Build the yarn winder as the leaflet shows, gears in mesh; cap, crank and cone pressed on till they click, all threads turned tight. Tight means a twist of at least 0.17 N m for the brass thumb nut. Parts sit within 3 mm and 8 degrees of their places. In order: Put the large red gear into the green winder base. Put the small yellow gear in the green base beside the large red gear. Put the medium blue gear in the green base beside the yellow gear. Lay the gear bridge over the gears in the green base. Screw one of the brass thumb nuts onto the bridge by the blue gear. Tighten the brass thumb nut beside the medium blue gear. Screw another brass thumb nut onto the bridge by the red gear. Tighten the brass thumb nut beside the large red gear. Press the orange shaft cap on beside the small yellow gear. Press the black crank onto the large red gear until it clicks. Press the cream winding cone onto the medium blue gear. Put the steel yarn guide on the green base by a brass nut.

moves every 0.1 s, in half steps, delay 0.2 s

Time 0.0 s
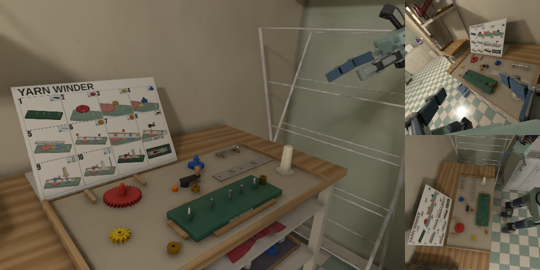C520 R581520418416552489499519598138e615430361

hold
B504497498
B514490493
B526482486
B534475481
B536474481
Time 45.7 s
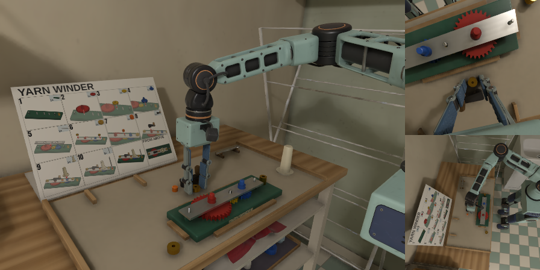C520 R500594419500600500423500437034e582502441

hold
hold
hold
hold
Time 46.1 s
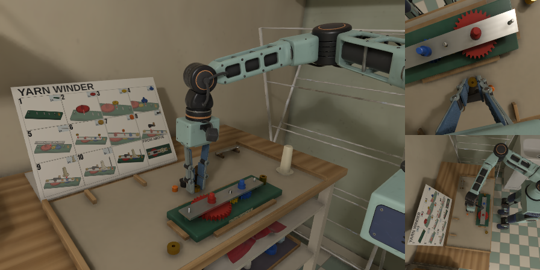C520 R500594419500600500423500437023e582502441

R500492500
R500478500
R498456500
R502444500500498500500e508476498
R515444501500490500500
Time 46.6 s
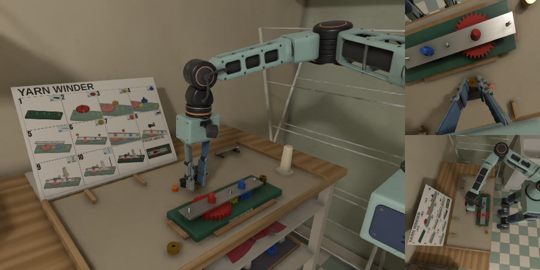C520 R500591419500600500423501437023e582501441

R535452500500478500500
R566470500500456500500
R595486500500436498500e592494513
R617496500498422499500e612502510
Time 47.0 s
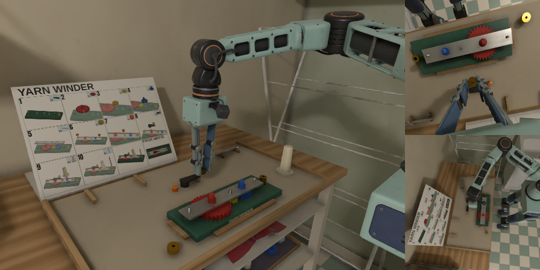C520 R503580419500600501428500430023e587495442

R624500501498418499500e618504502
R607500499499428496500e604506497
R584502498499442496500
R547508499499466496500
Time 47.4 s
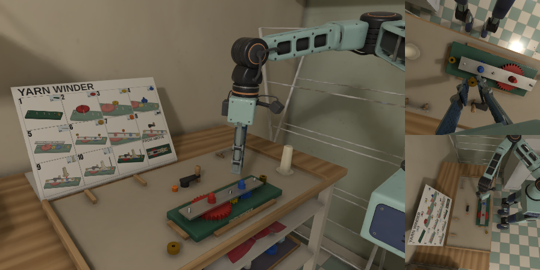C520 R530578419499600501481500402023e611494443

R521510501500486498500
R506508501
R502504500500498500500
hold
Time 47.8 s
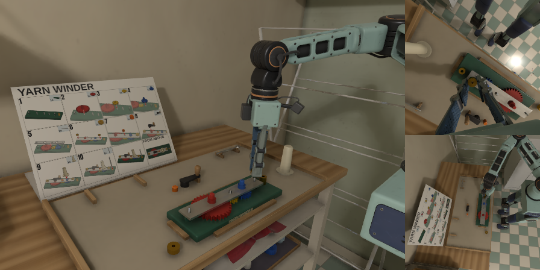C520 R539580419500600500503500400023e623495442

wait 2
R498502500
R498506500
R500508500
R500508500
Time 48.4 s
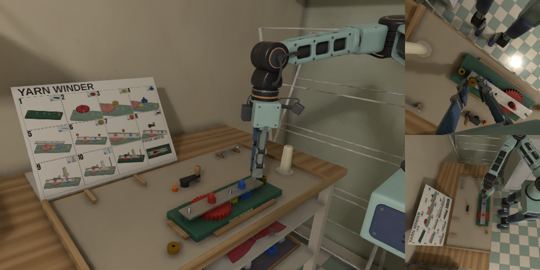C520 R539580419500600500504500400023e623495442

R500506500
R500508500
R500508500
R500508500
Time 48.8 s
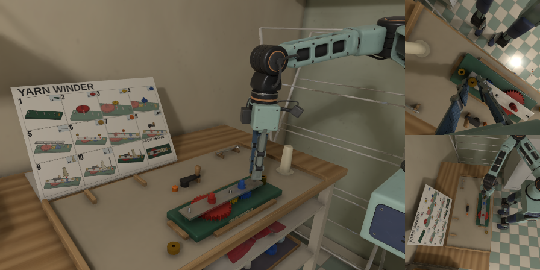C520 R539582419500600500504500400023e622496442

R500506500
R500504500500504500500
R500502500500532500500e496498499
R500502500500564500500e496498499
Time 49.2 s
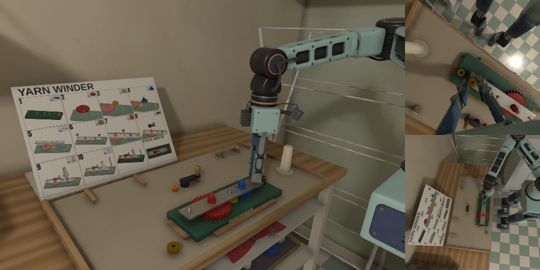C520 R539584419500600500504500400023e622497442

R500502500500592500500
R500502500500608500500e495486497
R500502500500616500500e495488497
R500502500500618500500e500490498
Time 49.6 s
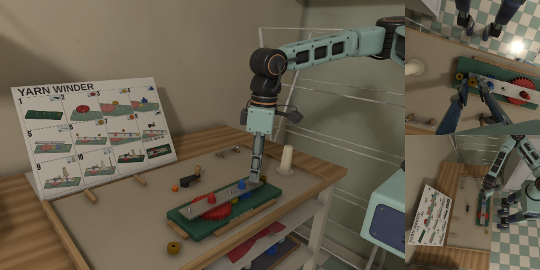C520 R539584419500600500461500408023e622495442

R500502498500618500500
R500502498500618500500e495486497
R500502498502618500500
R500502498502616500500e495486497
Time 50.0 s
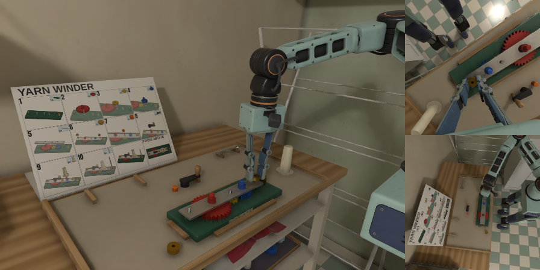C520 R539584419500600500404500471023e621492442

R500502498500618500500
R500502498500618500500e497484497
R500502498500618500500
R498502499500618502500e495482495
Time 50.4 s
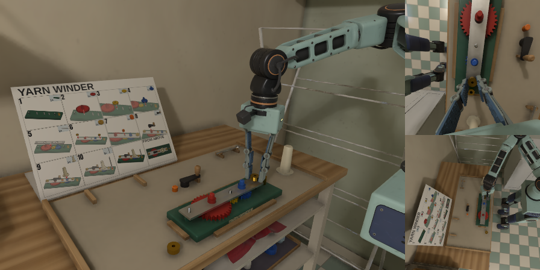C520 R539584419500600500417500556023e620489441

R498502499500618502500
R498502499500616502500e492480494
R498502499502616500500
R498502499502616500500e488476493
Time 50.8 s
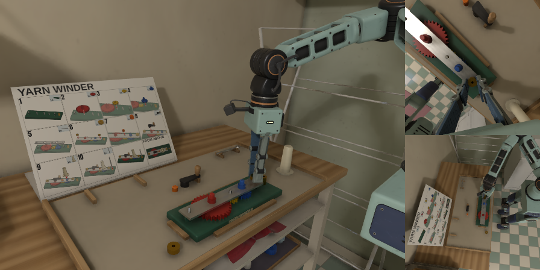C520 R539584419500600500492500600023e619484439

R498502499500618502500
R498502500500618502500e492478492
R498502500502618500500
R498500500500616500500e487476489
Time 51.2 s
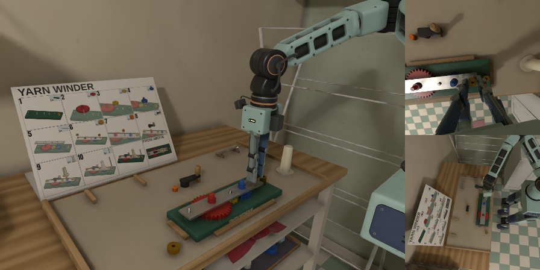C520 R539584419500600500571499570023e617479437

R498500500500618502500e491476488
R498500500502618501500
R498500500502618500500e482470486
R498500500500610500500
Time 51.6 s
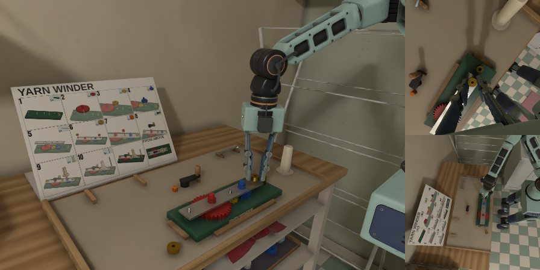C520 R539584419501600500600499500023e615473435

R498500500500570502500
R498500500500526500500
hold
hold
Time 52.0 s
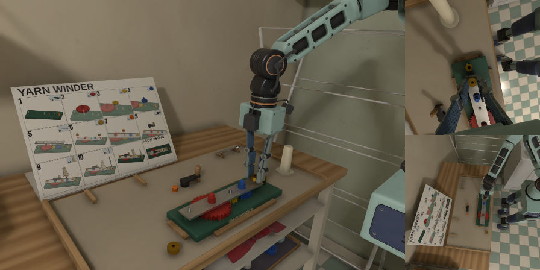C520 R539584419501600501566500425023e612467432

R498500500500466500510e508514508
R498500500500432500500
R500502502500406500500e516528515
R500502500500390500500
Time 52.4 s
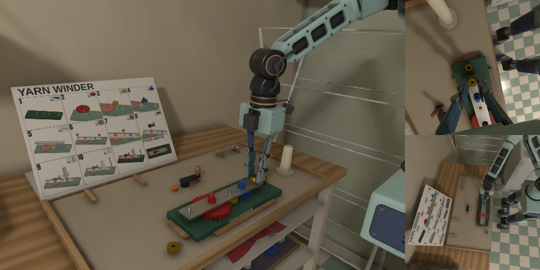C520 R539584419501600500566500425023e612468433

R502500500500384498500e514532515
R500500500500380498500
R500500500498382500500e514530513
R500500500498382500500
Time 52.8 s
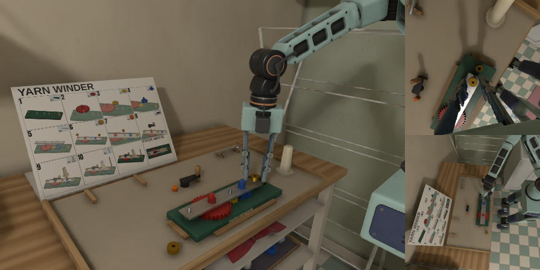C520 R539584419501600501600499500033e615474436

R502500500500380500500e511528510
R500500500500382500500
R500500500500380498500e504528509
R500500500500382498500
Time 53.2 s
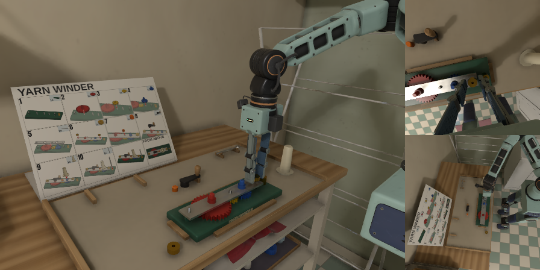C520 R539584419500600501563499578033e618480438

R500502500500382500500e508524506
R500502500500382500500
R500500500498382499500e506522507
R500498498498382499500
